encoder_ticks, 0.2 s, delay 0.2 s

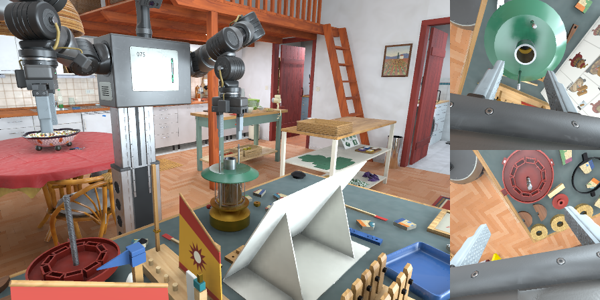R joints 134 54 -138 102 -74 22 -123, 480 -451 400, 0 0 -100, 96 -29 0, 110. L joints 109 -1 -116 83 -67 22 98, 541 41 318, 0 1 -100, 97 23 0, 60. Torso joints 901. Base. Camera 1194 -589 490, -71 66 -24, 68 73 0
3575,2664,475,3208,1201,2298,648,110,3283,2032,727,2994,1287,2293,3162,60,901,0,0,2048

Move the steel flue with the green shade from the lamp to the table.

3573,2661,476,3208,1202,2299,651,110,3255,2032,720,2990,1300,2266,3161,60,901,0,0,2048
